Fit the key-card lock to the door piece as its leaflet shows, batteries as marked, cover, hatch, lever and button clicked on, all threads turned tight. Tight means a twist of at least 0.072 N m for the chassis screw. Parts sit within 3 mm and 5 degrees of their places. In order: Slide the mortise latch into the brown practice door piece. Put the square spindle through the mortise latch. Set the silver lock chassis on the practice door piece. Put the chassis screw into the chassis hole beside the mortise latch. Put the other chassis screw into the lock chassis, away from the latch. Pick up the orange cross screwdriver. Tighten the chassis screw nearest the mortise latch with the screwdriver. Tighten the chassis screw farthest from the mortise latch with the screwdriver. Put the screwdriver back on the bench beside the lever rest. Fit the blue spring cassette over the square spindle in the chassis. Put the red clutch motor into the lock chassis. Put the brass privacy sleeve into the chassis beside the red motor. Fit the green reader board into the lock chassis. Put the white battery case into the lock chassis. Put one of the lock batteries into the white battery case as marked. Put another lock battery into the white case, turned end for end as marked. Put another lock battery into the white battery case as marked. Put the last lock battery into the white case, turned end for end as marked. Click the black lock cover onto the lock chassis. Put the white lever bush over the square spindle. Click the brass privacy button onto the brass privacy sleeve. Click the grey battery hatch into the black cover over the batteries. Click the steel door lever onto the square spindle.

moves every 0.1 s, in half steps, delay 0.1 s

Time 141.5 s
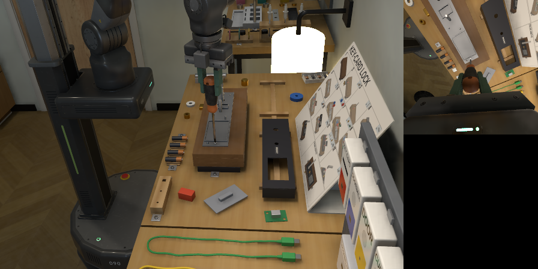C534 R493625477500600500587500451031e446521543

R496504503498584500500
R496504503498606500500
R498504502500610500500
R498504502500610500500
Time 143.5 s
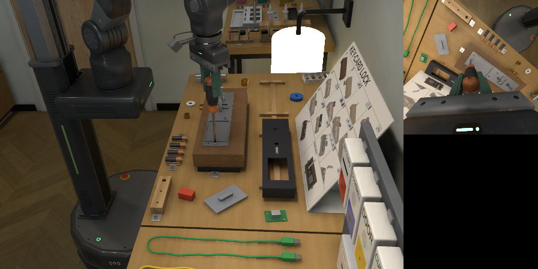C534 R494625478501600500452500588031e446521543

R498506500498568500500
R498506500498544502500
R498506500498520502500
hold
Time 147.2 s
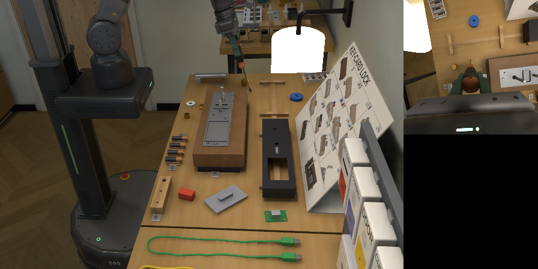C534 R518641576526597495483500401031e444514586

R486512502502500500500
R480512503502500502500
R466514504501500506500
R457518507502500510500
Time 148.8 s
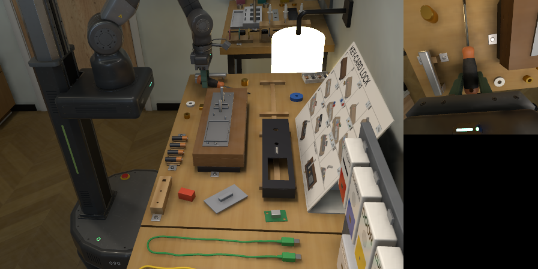C534 R488673582501600500483500401032e465526594

R492532499
R496524501
R498512500
hold
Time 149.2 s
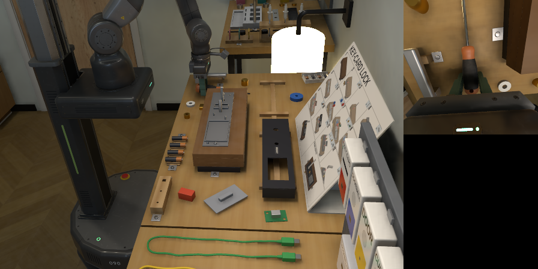C534 R486681582501600500483500401032e473531596

R498500498
hold
R498500500500500502512
R498498500
hold
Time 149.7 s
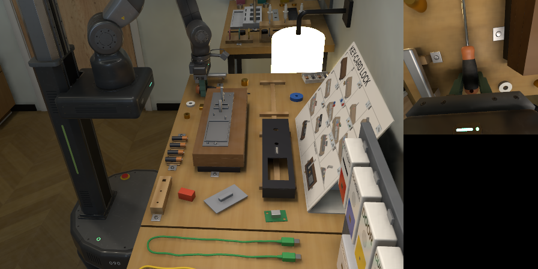C534 R486681582500600500483500401032e473532596

hold
hold
hold
hold
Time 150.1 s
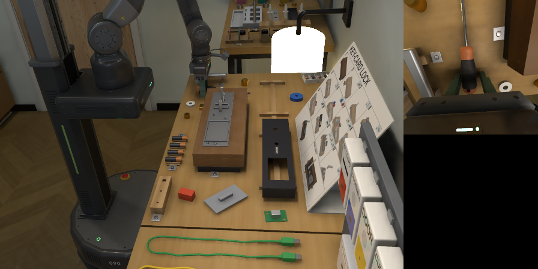C534 R486681582500600500483500401044e473532596

R498490498
R498478498
R498466500
R500460500
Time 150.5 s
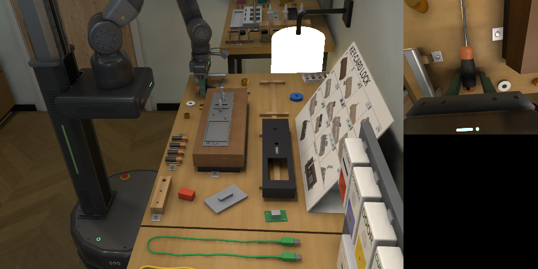C534 R486679582500600500483500401044e471530595

R502464498
R510472496500502500518
R531474491500504500500
R556470485500504500500
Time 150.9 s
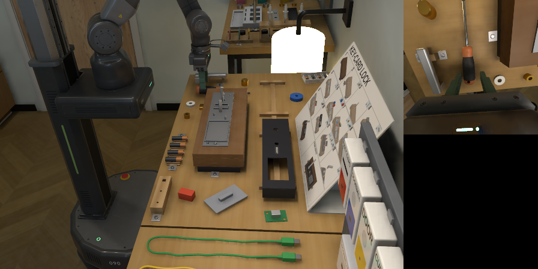C534 R487672582500600500483500401044e463524593

R584466478500506500500
R601468475500508500500
R611474471500508500500
R615478471500508498500
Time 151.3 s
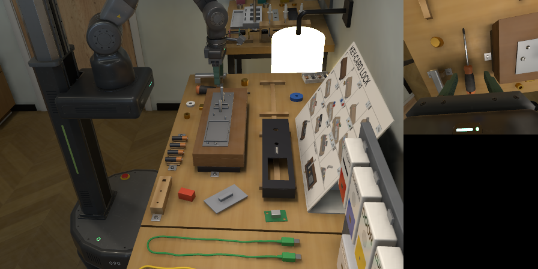C534 R503665578500600500478500402062e463524588

R614484469500508498500
R614492469500508500500
R615506471500508500500
R615516471500508498500
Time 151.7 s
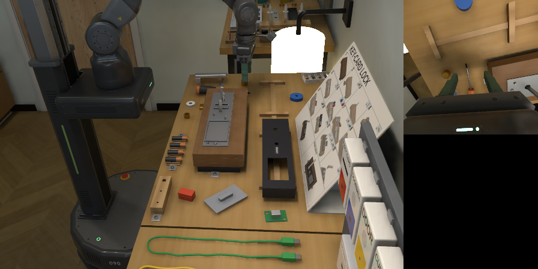C534 R528662571500600501473500404062e473530584

R613524471498508498500
R611528471500508498500
R601530475500508498500
R587526477500506498500
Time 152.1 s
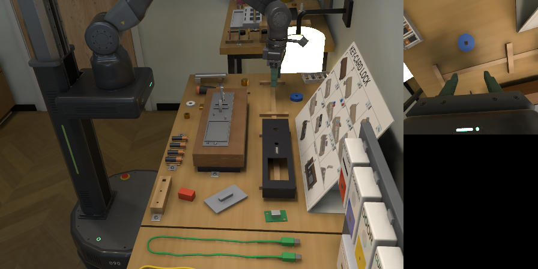C534 R553667565500600500467500406062e488544580

R562518484500504498500
R539510489
R517504495500502498500
hold
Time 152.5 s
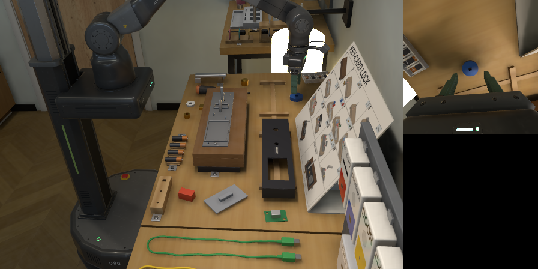C534 R567671561500600500464500407062e496555578

hold
R498498500500500500500
hold
hold
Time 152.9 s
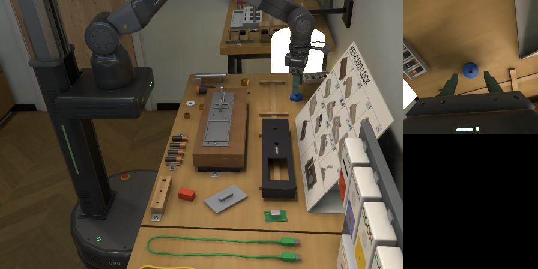C534 R568672561500600500463500407062e496556578

R498508500500496500500
R498518500500494500500
R496530503500492500500
R496536503500492500500
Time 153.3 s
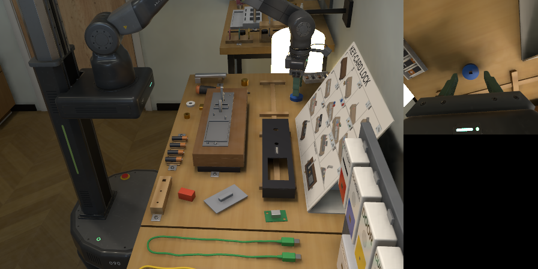C534 R568674561500600500466500406062e497557578

R498530500
R498518500
hold
hold
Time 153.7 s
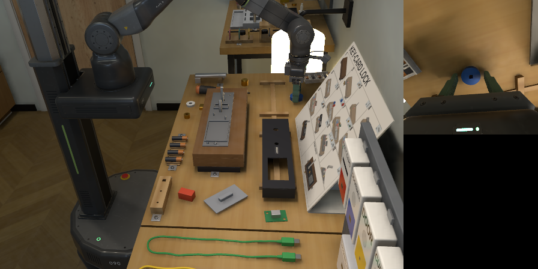C534 R568680561500600500469500405062e499561578

R500498500500500500479
hold
hold
hold
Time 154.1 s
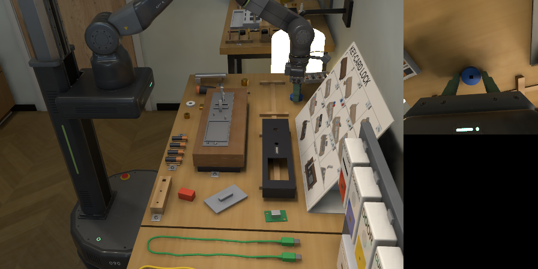C534 R568680561500600500469500405045e500561578

hold
hold
R498498498500500498495
hold
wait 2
